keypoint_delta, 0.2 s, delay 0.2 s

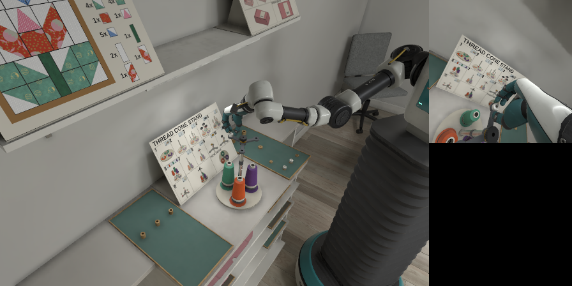R 74 626 900, 0 100 1, -67 0 75, 20, tips 15 29 125, 24 64 125, 6 64 126, -9 40 63, -21 39 58. Base. Camera 941, 1 61 80, 100 -1 0

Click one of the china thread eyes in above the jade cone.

R499500500491501511511501490t500509499i500493500m500493499r499501504l500500501 B500500500
